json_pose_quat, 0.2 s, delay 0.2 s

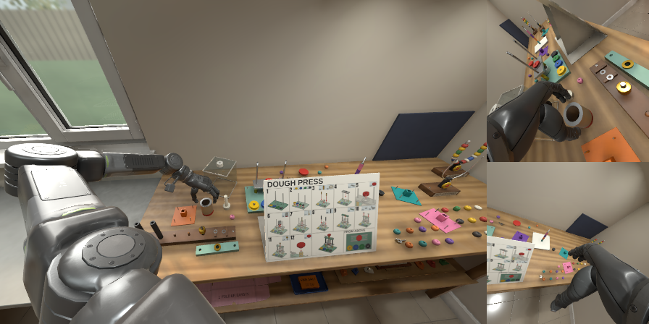R 586 -176 497, 0 0 -100, 96 26 0, 96, tips 15 -12 123, 21 106 124, 4 106 125, -13 107 122, -28 104 102. L 319 495 81, 0 0 -100, -70 71 0, 63, tips 15 -8 125, 24 -86 125, 6 -86 125, -10 -40 66, -22 -40 59. Base. Head 40 36. Camera 61 58 643, 61 52 -59, 64 -77 0
{"right": {"position": [0.586, -0.176, 0.497], "rotation": [0.001, 0.607, 0.795, -0.001], "gripper": 0.096, "thumb": [0.015, -0.012, 0.123], "index": [0.021, 0.106, 0.124], "middle": [0.004, 0.106, 0.125], "ring": [-0.013, 0.107, 0.122], "little": [-0.028, 0.104, 0.102]}, "left": {"position": [0.319, 0.495, 0.081], "rotation": [0.001, 0.381, -0.925, 0.000], "gripper": 0.063, "thumb": [0.015, -0.008, 0.125], "index": [0.024, -0.086, 0.125], "middle": [0.006, -0.086, 0.125], "ring": [-0.010, -0.040, 0.066], "little": [-0.022, -0.040, 0.059]}, "base": [0.000, 0.000, 0.000], "head": [0.697, 0.630]}

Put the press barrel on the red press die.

{"right": {"position": [0.587, -0.176, 0.497]}, "left": {"position": [0.320, 0.495, 0.061], "rotation": [0.002, 0.384, -0.923, 0.000], "gripper": 0.064, "index": [0.024, -0.086, 0.126], "ring": [-0.010, -0.040, 0.065]}, "head": [0.696, 0.629]}
